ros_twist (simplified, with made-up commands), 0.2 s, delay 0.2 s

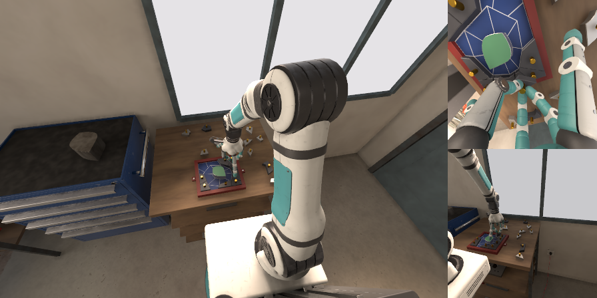R 496 58 101, 0 -1 -100, 27 -96 1, 7, tips 0 -11 146, 100 -33 140, 7 9 146, -7 9 146, -96 -31 142. Base. Camera 16 175 804, 61 -10 -79, -16 -99 0

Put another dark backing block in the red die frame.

twist: {linear: {x: -0.020, y: 0.263, z: -0.005}, angular: {x: 0.00, y: 0.00, z: 1.05}}
gripper: {position: 0.000}
thumb: {thumb_x: 0.000, thumb_y: 0.000, thumb_z: 0.000}
index: {index_x: 0.000, index_y: 0.000, index_z: 0.000}
middle: {middle_x: 0.000, middle_y: 0.000, middle_z: 0.000}
ring: {ring_x: 0.000, ring_y: 0.000, ring_z: 0.000}
little: {little_x: 0.000, little_y: 0.000, little_z: 0.000}
cmd_vel: {linear: {x: 0.000, y: 0.000}, angular: {z: 0.00}}
